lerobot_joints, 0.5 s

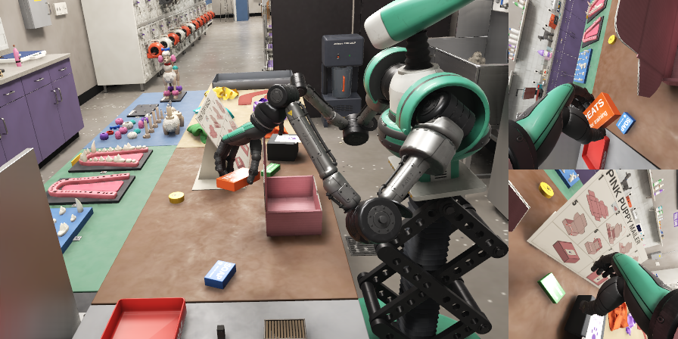R joints 21 35 -4 133 9 -107 17, 454 -325 962, 0 -34 -94, 99 -16 6, 66, tips 15 6 124, 21 87 125, 4 88 125, -12 87 122, -27 90 109. L joints 48 33 -13 118 40 -105 -14, 519 236 1046, 18 32 -93, -80 60 5, 49, tips 16 -13 125, 21 -77 126, 4 -77 126, -12 -77 121, -27 -72 109. Torso joints 243. Base. Camera 427 1185 1476, 5 -91 -40, -100 -3 -5
{"right_j1.pos": 20.8, "right_j2.pos": 35.3, "right_j3.pos": -4.4, "right_j4.pos": 132.8, "right_j5.pos": 9.0, "right_j6.pos": -107.3, "right_j7.pos": 16.8, "right_grip.pos": 69, "right_thumb_x.pos": 14.9, "right_thumb_y.pos": 5.9, "right_thumb_z.pos": 123.9, "right_index_x.pos": 21.3, "right_index_y.pos": 86.7, "right_index_z.pos": 124.9, "right_middle_x.pos": 3.6, "right_middle_y.pos": 87.7, "right_middle_z.pos": 125.2, "right_ring_x.pos": -12.4, "right_ring_y.pos": 87.5, "right_ring_z.pos": 121.7, "right_little_x.pos": -27.3, "right_little_y.pos": 89.8, "right_little_z.pos": 109.0, "left_j1.pos": 48.2, "left_j2.pos": 33.3, "left_j3.pos": -13.2, "left_j4.pos": 117.9, "left_j5.pos": 40.4, "left_j6.pos": -105.2, "left_j7.pos": -14.4, "left_grip.pos": 51, "left_thumb_x.pos": 15.6, "left_thumb_y.pos": -12.6, "left_thumb_z.pos": 124.7, "left_index_x.pos": 21.1, "left_index_y.pos": -77.1, "left_index_z.pos": 125.6, "left_middle_x.pos": 3.9, "left_middle_y.pos": -76.8, "left_middle_z.pos": 125.5, "left_ring_x.pos": -12.4, "left_ring_y.pos": -76.5, "left_ring_z.pos": 121.2, "left_little_x.pos": -27.4, "left_little_y.pos": -72.2, "left_little_z.pos": 109.4, "t1.pos": 242.8, "forward.pos": 0.0, "left.pos": 0.0, "turn_left.pos": 0.0}

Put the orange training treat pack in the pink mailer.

{"right_j1.pos": 20.8, "right_j2.pos": 35.3, "right_j3.pos": -4.4, "right_j4.pos": 132.8, "right_j5.pos": 9.0, "right_j6.pos": -107.3, "right_j7.pos": 16.8, "right_grip.pos": 69, "right_thumb_x.pos": 14.9, "right_thumb_y.pos": 6.0, "right_thumb_z.pos": 123.9, "right_index_x.pos": 21.3, "right_index_y.pos": 86.9, "right_index_z.pos": 124.9, "right_middle_x.pos": 3.6, "right_middle_y.pos": 87.8, "right_middle_z.pos": 125.2, "right_ring_x.pos": -12.4, "right_ring_y.pos": 87.6, "right_ring_z.pos": 121.7, "right_little_x.pos": -27.3, "right_little_y.pos": 90.0, "right_little_z.pos": 109.3, "left_j1.pos": 53.2, "left_j2.pos": 44.8, "left_j3.pos": -18.0, "left_j4.pos": 128.2, "left_j5.pos": 75.3, "left_j6.pos": -104.0, "left_j7.pos": -2.6, "left_grip.pos": 36, "left_thumb_x.pos": 15.5, "left_thumb_y.pos": -29.1, "left_thumb_z.pos": 122.7, "left_index_x.pos": 20.6, "left_index_y.pos": -67.1, "left_index_z.pos": 124.4, "left_middle_x.pos": 4.0, "left_middle_y.pos": -70.6, "left_middle_z.pos": 124.3, "left_ring_x.pos": -12.0, "left_ring_y.pos": -75.2, "left_ring_z.pos": 121.7, "left_little_x.pos": -27.4, "left_little_y.pos": -72.0, "left_little_z.pos": 109.4, "t1.pos": 243.0, "forward.pos": -0.2, "left.pos": 0.0, "turn_left.pos": 0.0}
